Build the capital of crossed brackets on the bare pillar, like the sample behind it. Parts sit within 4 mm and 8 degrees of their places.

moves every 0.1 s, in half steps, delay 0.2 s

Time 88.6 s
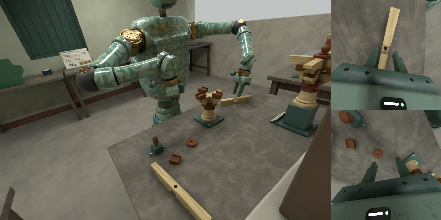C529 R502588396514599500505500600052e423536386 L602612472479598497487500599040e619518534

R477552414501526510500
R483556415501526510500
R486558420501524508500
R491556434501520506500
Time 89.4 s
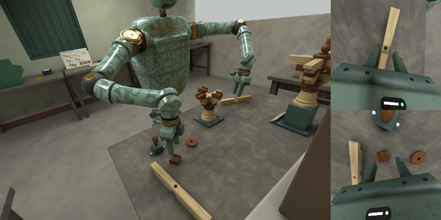C529 R493612362500600500541500591052e427542387 L602612472480598497487500599040e619518534

R502504500
hold
hold
hold
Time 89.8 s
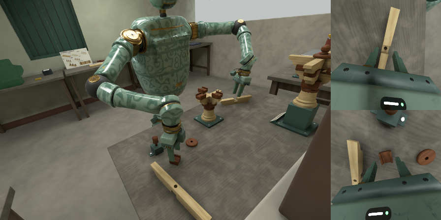C529 R493616360499600500543501590052e429544387 L602612472479598497487500599040e619518534

hold
R500510500
R500524502500500498500
R500536502
R500540500
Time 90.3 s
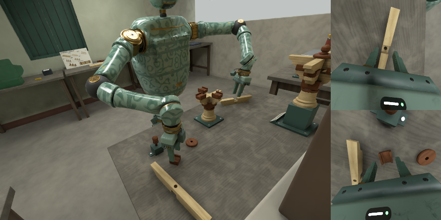C529 R493617360499600499542501591052e429545387 L602612472479598497487500599040e619518534

R500532500
R500520502
R500510502
hold
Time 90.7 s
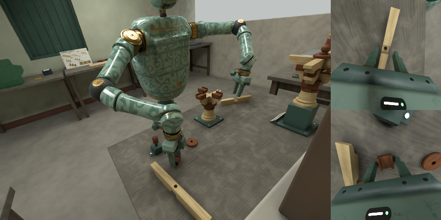C529 R493625360500600500543500591052e430548388 L602612472479598497487500599040e619518534

hold
R500498500500500500460
R498498500500500500460
R498498500500500500462
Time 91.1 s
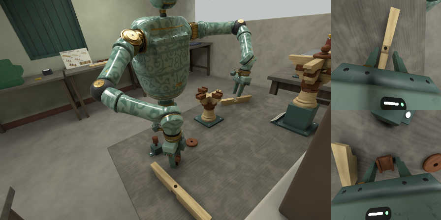C529 R493626360500600500542500591052e431549388 L602612472479598497487500599040e619518534

hold
R500496502
R502480502
R507460505500498500500
